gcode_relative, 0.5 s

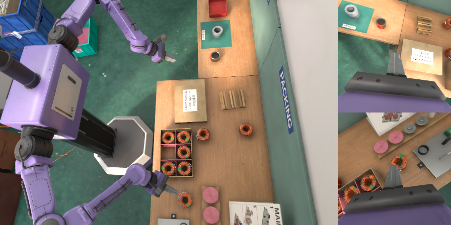R 550 -355 112, 64 -27 -72, -39 -92 0, 0. L 521 286 178, 64 6 -76, 9 -100 0, 0. Base. Camera 703 -369 1165, -17 34 -92, 98 6 -16

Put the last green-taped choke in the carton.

T1 G91 G1 X-0.2 Y-5.9 Z-10.3
